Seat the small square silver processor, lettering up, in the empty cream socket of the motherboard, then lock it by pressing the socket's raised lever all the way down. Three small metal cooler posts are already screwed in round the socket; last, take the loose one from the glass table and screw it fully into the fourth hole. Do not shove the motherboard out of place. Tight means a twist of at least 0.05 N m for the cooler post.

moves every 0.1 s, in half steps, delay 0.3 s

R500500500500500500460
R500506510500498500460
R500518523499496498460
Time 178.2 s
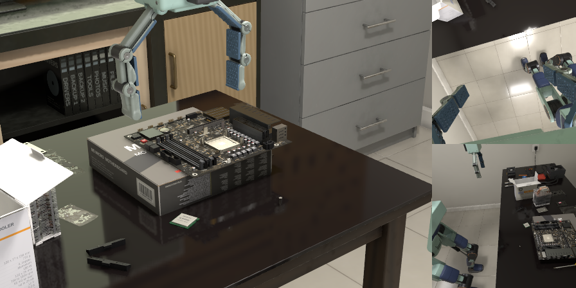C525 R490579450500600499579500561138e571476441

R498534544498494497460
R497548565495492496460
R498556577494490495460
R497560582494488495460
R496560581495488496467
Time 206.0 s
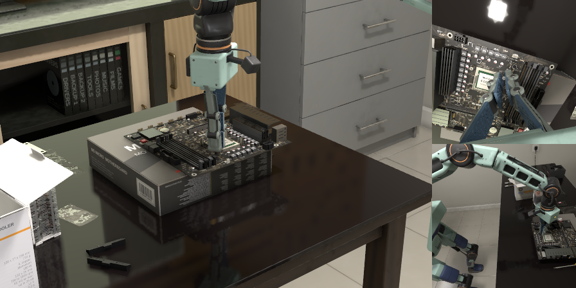C525 R497643563500600500465500406016e536535494

R500496500500446500500
R500494500499422498500
R499496498499410498500
R498498501499406498500
R500500500499402498500
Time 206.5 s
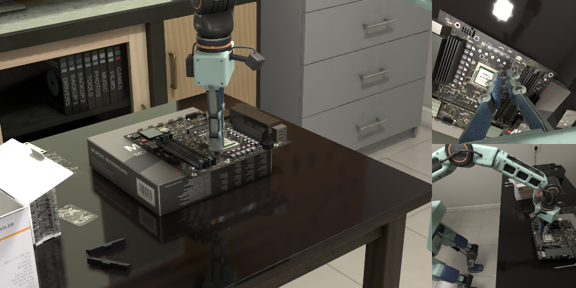C525 R497642563500600500491500400012e537534494

R500500500500400500500
R500500500500396500500
R500500500499394498500
R500500500499392498500
R500500500499390498500
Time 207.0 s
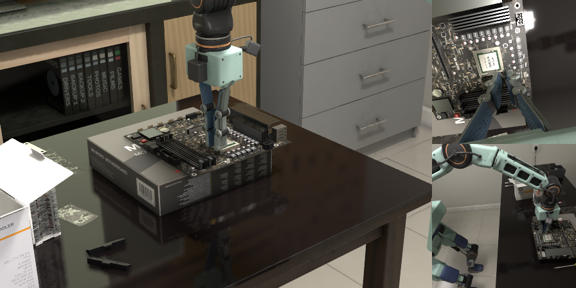C525 R497642563500600501574500433012e541533497

R500500500499388498500
R501500502499390498500
R500500500499390498500
R500500500499392498500
R500500500499392498500
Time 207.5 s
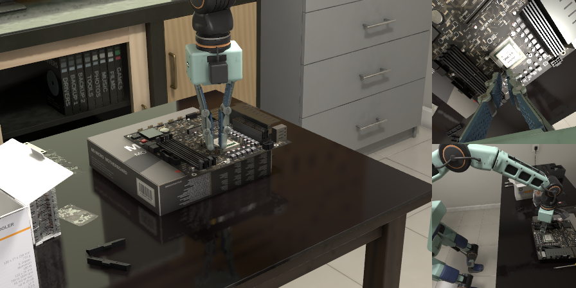C525 R497642563500600500595500530012e546532501

R500502500499394498500
R500500500500398500500
R500500500500402500500
R501500502499404498500
R500502500499410498500
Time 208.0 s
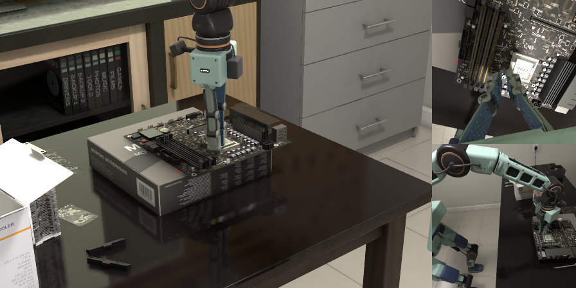C525 R497642563501600500524500597012e550532506

R500504500499412498500
R502506499500432500488
R500504500500468500500
hold
hold
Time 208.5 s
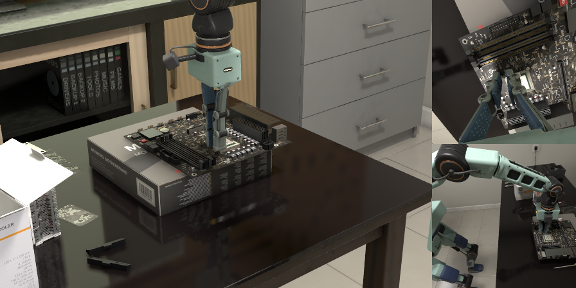C525 R497642563500600500442500581012e554533509

hold
hold
R499500498500518500500
R499500498500546500500
R499500498501574502500
R500500500501594502500
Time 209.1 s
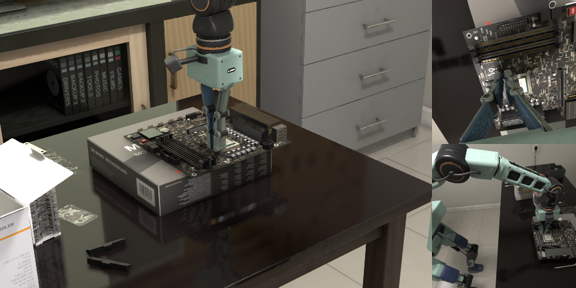C525 R497643563500600500436500577005e555534509

R500500500500604503500
R500500500498604501500
R500500500500606500500
R500500500503606500500
R500500500501606502500
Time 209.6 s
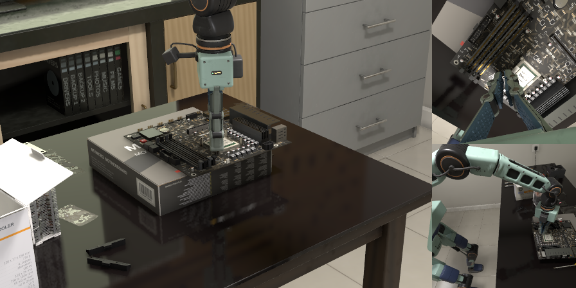C525 R497643563500600500512500599005e551533506

R501500502500606500500
R501500502500606500500
R501500502503608500500
R501500502503608500500
R501500502500608500500
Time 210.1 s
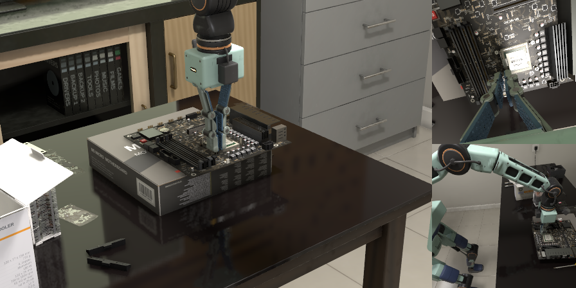C525 R497643563500600499585500552005e547533503

R501500502501606502500
R501498502503606500500
R500498500502604499500
R500498500500608500500
R500498500501608502500
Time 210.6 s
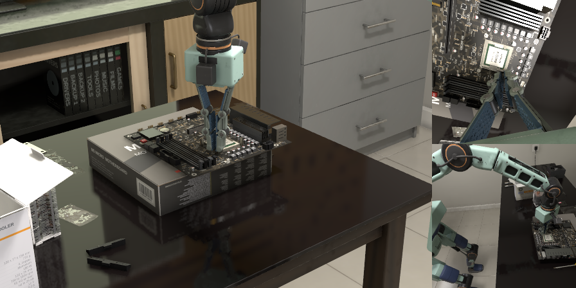C525 R497643563500600500589500454005e542533499

R499498498501608502500
R499498498501600502500
R499498498500584500500
R499498498500558500500
R500498500502526499500
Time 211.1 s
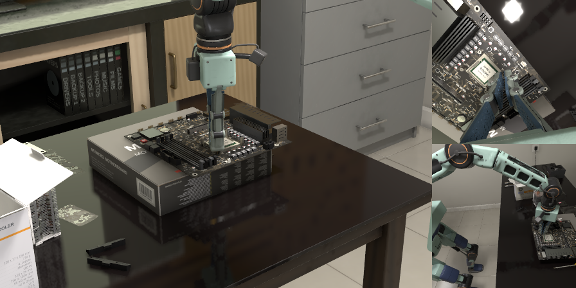C525 R497643563500600500500500400005e537535495

hold
R500498500500500500500
hold
R502498499500500500510
R500498500500500500506
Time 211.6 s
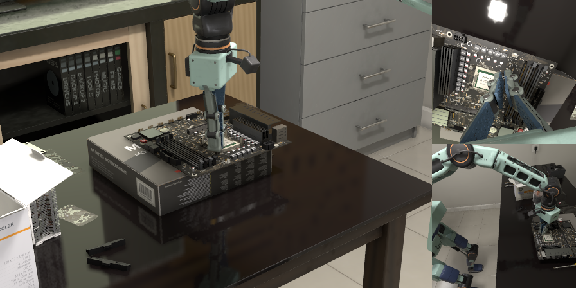C525 R497643563501600500465500406005e536536494

hold
hold
R502500499500480500500
R502496499500446500500
R502494499500422500500
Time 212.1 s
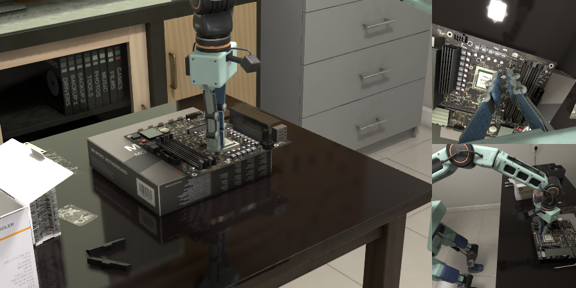C525 R497643563500600500465500406012e536536494

R500496500499410498500
R500498500499406498500
R500500500500402500500
R500500500500400500500
R500500500499396498500
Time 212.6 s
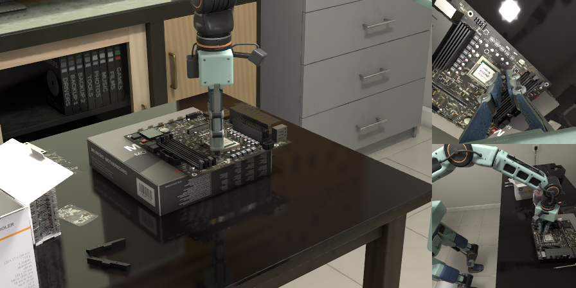C525 R497642563500600500517500401012e539534496

R501500502499394498500
R500500500500390500500
R500500500500390500500
R500500500499390498500
R500500500499388498500
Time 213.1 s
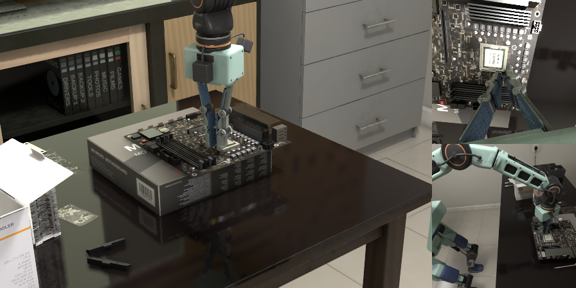C525 R497642563500600500591500459012e543532499

R502502499499390498500
R500500500499392498500
R500500500499392498500
R500500500500394500500
R500500500500396500500
